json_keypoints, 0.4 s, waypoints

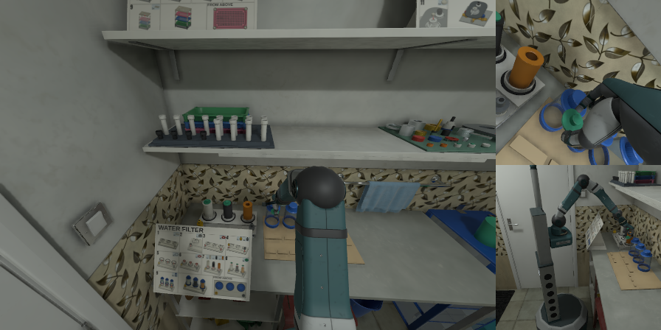R 610 -167 183, 0 0 -100, 95 -31 0, 24, tips 15 19 124, 15 73 125, 7 44 67. Base. Camera 27 149 847, 83 -23 -50, -27 -96 0
{"arm": {"points": [610.3, -166.0, 303.3, 588.9, -159.7, 183.4, 631.0, -173.4, 183.3], "thumb": [15.2, 19.2, 124.4], "index": [14.9, 73.4, 125.0], "middle": [6.6, 43.6, 67.3]}, "base": [0.0, 0.0, 0.000]}

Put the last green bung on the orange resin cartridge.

{"arm": {"points": [706.9, -67.7, 334.0, 692.5, -65.4, 213.9, 721.8, -69.2, 214.0], "thumb": [15.4, 24.7, 123.7], "index": [15.5, 67.7, 124.3], "middle": [6.6, 43.6, 67.2]}}
